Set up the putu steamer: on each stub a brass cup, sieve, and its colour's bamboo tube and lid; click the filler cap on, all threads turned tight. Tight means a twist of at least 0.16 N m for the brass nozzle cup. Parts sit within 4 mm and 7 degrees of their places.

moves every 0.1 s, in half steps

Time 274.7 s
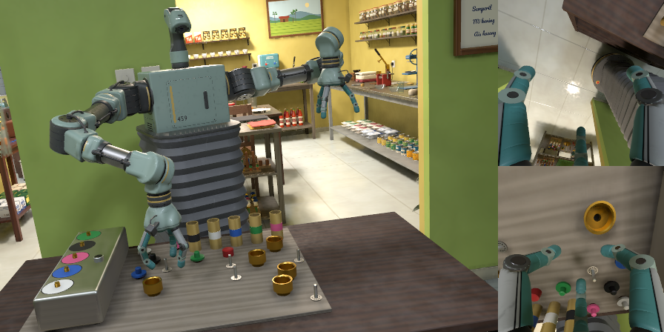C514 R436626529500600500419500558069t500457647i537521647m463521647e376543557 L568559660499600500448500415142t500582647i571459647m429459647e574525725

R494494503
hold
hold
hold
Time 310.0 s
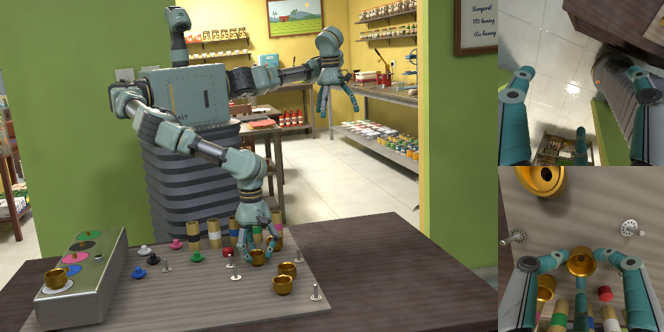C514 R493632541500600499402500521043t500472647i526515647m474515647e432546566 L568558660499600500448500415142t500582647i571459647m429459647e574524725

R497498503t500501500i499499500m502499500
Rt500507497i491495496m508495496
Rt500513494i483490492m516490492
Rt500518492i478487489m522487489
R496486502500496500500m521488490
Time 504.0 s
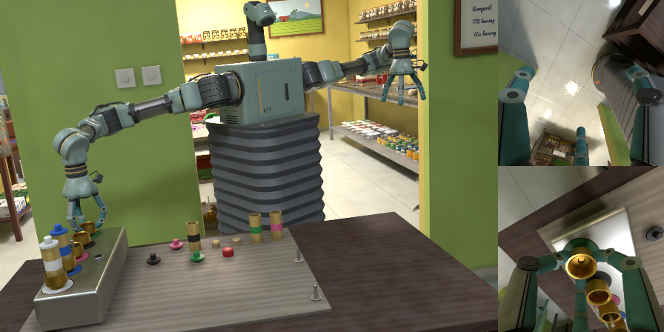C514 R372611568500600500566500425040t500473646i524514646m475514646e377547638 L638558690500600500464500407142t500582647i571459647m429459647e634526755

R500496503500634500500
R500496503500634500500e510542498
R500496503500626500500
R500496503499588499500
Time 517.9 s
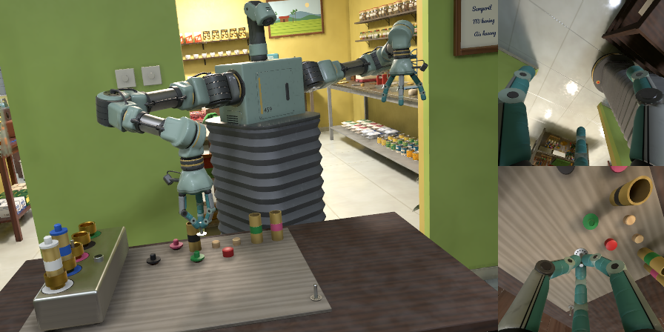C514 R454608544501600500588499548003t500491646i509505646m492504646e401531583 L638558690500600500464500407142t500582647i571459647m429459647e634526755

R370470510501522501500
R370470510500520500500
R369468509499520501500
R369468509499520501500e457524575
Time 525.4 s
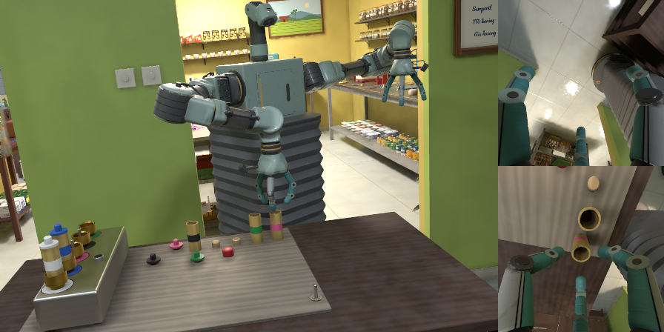C514 R509612582499600501519500598058t500463647i532519647m468519647e448530556 L638559690500600500464500407142t500582647i571459647m429459647e634526755

hold
hold
hold
hold
hold
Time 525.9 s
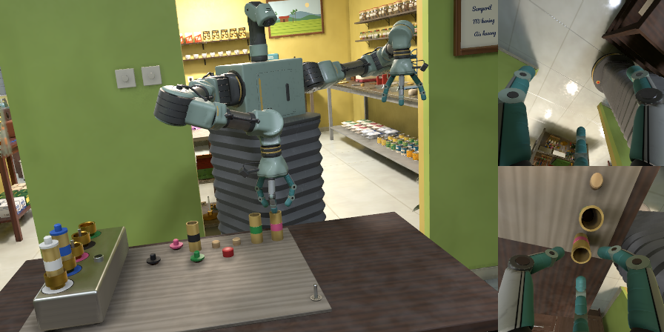C514 R509613582500600500517500599058t500463647i532519647m468519647e448531556 L638559690500600500464500407142t500582647i571459647m429459647e634526755

hold
R496498499
hold
hold
hold
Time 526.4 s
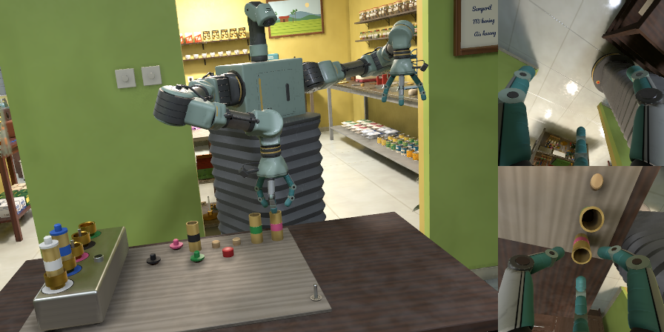C514 R509613582500600500517500599058t500463647i532519647m468519647e447531556 L638559690500600500464500407142t500582647i571459647m429459647e634526755

R494508500t500504500i496498500m504498500
R493520502t500505500m505497500
R493530502t500505500i496497500
R494532500t500505500i496497500m505497500
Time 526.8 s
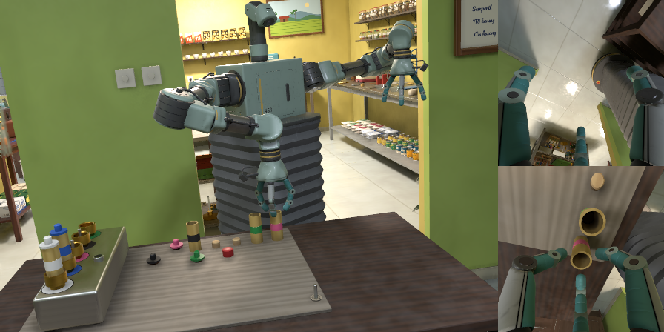C514 R508616582500600500517500599050t500467647i529517647m472516647e447533556 L638559690500600500464500407142t500582647i571459647m429459647e634526755

R496526502t500505500i496497500m505497500
R497518500t500505500i496498500m505497500
Rt500505500i496498500m505497500
Rt500505500i496498500m505497500
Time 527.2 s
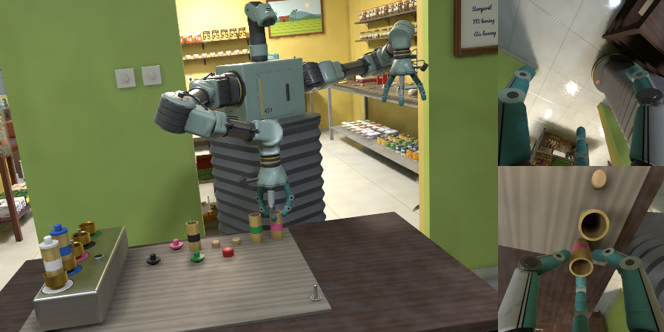C514 R508621582500600500517500599036t500474647i524514647m478513647e448536556 L638559690500600500464500407142t500582647i571459647m429459647e634526755

Rt500505500i496498500m505497500
Rt500505500i496498500m505497500
Rt500501499i499499499m502499499
R499496501t500505498i493496497m508496496
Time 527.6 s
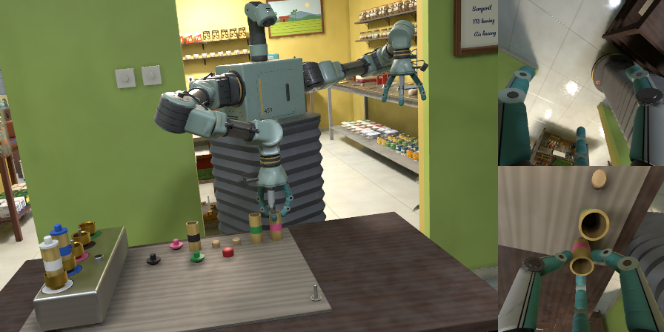C514 R508620582500600500517500599032t500477647i522513647m480512647e448536556 L638559690500600500464500407142t500582647i571459647m429459647e634526755

R499480501t500510496i487492494m514492493
R497458500500502500500t500514494i483491492m517490491
R494426500500508500500e489452503
R489400498500514500500
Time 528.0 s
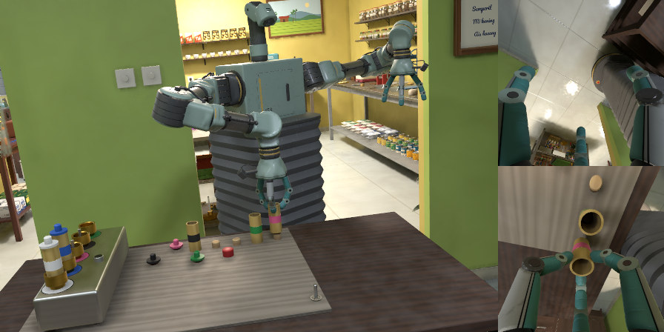C514 R508612582500600500520500598029t500478646i521512646m481511646e446532556 L638559690500600500464500407142t500582647i571459647m429459647e634526755

R473384491500522500500t500512495
R453386483500526500500
R425406474500528500500
R402432464500528500500
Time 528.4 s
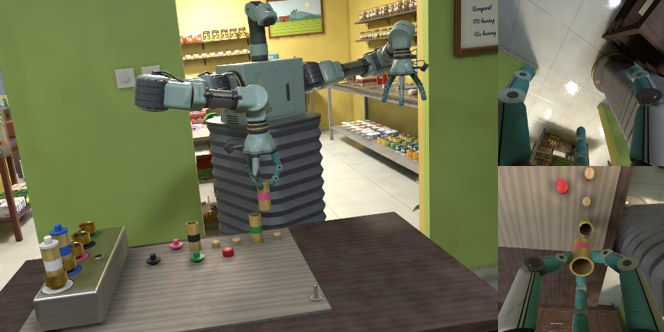C514 R499594578500600500535500594029t500478646i521512646m481511646e434522561 L638559690500600500464500407142t500582647i571459647m429459647e634526755

R385456456501528501500
R377472453501528501500
R375480452501530501500
R375484452499530501500
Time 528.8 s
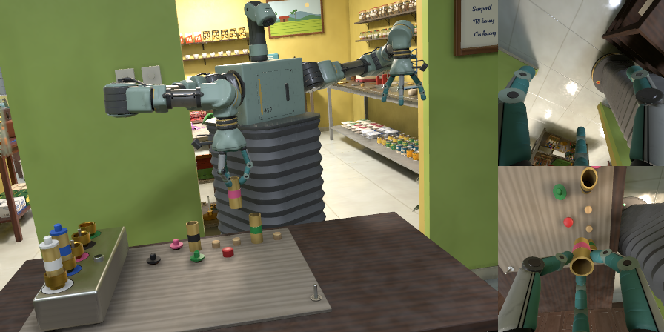C514 R478589570501600501551499586029t500478646i521512646m481511646e410525574 L638558690500600500464500407142t500582647i571459647m429459647e634526755

R377484451499528501500
R377484451499528501500
R375482452499528501500e436546580
R375482452499530501500e449546573
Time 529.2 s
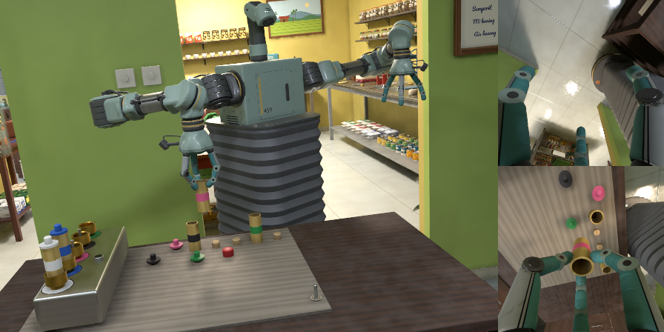C514 R456586561501600500565499576029t500478646i521512646m481511646e394534590 L638558690500600500464500407142t500582647i571459647m429459647e634526755

R375482452499530501500e461540562
R377482451500528503500
R377482451500528503500
R377482451500528503500
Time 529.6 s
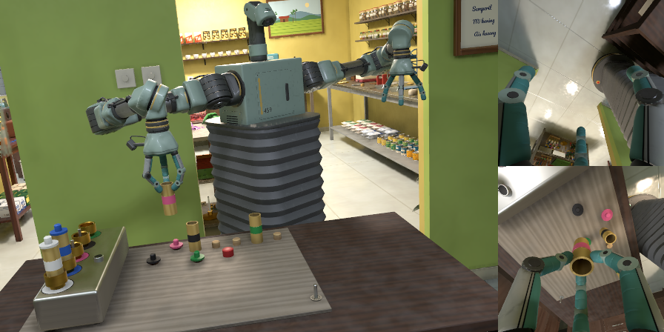C514 R434583552501600501578499563029t500478646i521512646m481511646e387539601 L638558690500600500464500407142t500582647i571459647m429459647e634526755

R375482449499530501500
R375480449499528501500e489498520
R374482451499528501500e493488510
R375480452499528501500e499480499
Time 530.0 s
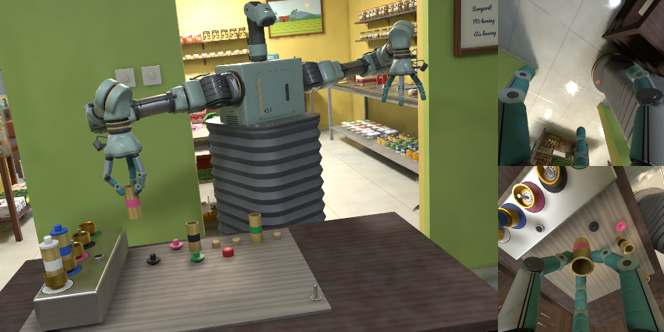C514 R412580543501600501588498548029t500478646i521512646m481511646e385539606 L638558690500600500464500407142t500582647i571459647m429459647e634526755

R377482451500530503500
R378480452499530504500
R379484451497528503500
R382492453499528501500
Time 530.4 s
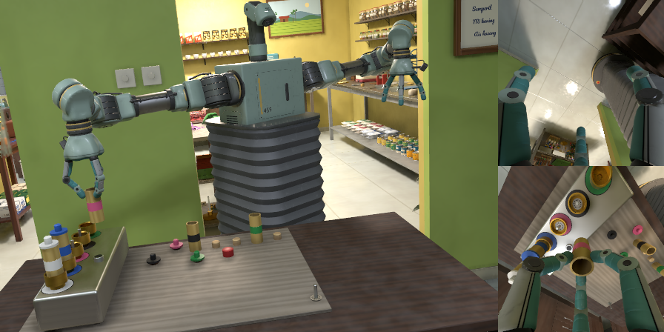C514 R390578534501600501595499532029t500478646i521512646m481511646e386534604 L638558690500600500464500407142t500582647i571459647m429459647e634526755

R401510460499528501500
R422526469500528503500
R454534482499522504500
R478532491499516501500
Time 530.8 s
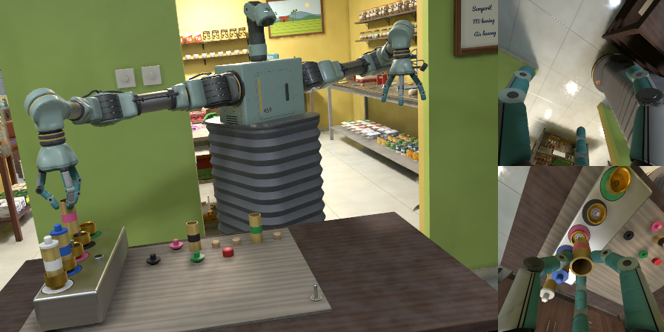C514 R377583529500600501599499517029t500478646i521512646m481511646e389533598 L638558690500600500464500407142t500582647i571459647m429459647e634526755

R493520499
hold
hold
R500496503499500501500
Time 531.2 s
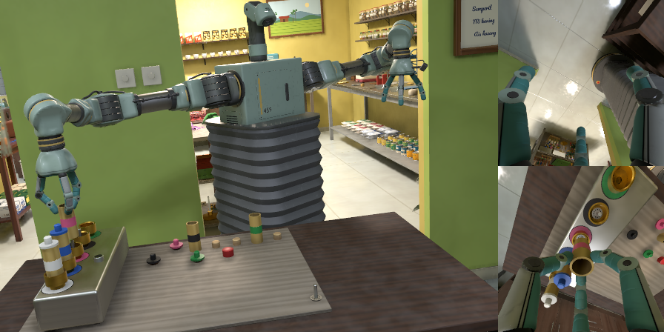C514 R377585529501600501599499514029t500478646i521512646m481511646e389533597 L638558690500600500464500407142t500582647i571459647m429459647e634526755

hold
hold
R501506501
R500514500
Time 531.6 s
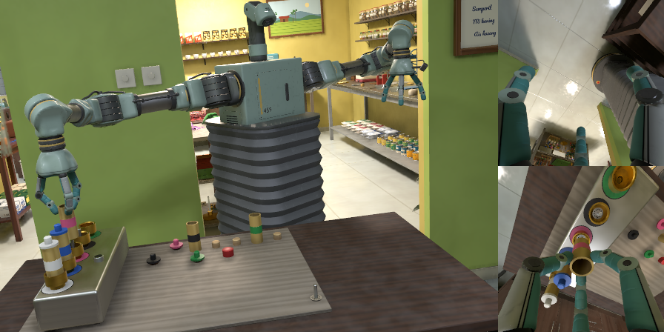C514 R377586529500600500599500514029t500478646i521512646m481511646e389533598 L638558690500600500464500407142t500582647i571459647m429459647e634526755

R500522500
R500524500
R500526503
R500526503
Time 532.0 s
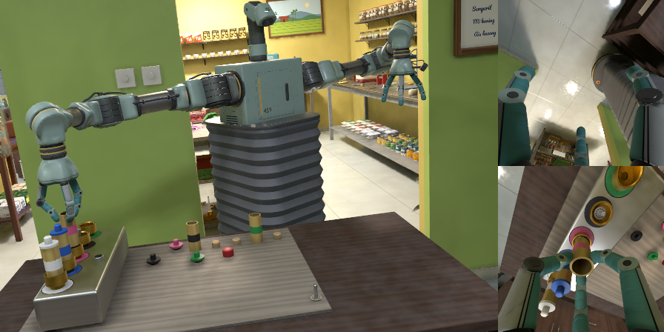C514 R377591528500600500599500514029t500478646i521512646m481511646e389534598 L638558690500600500464500407142t500582647i571459647m429459647e634526755

R500526503
R500522503
R500518503
R500512503
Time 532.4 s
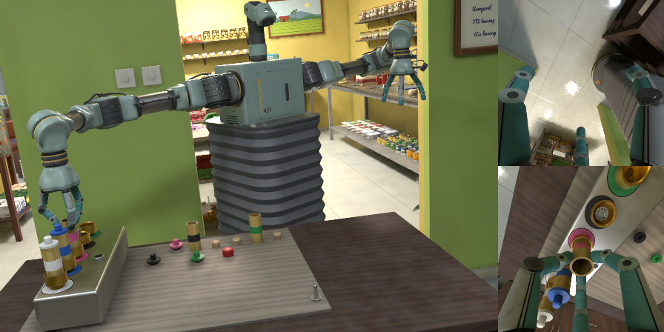C514 R377595528500600500599500514029t500478646i521512646m481511646e389535598 L638558690500600500464500407142t500582647i571459647m429459647e634526755

R500506503
hold
hold
R500498503500504500500t500509496i488492495m512492494
R500496503500506500500t500503499i496497499m504497499
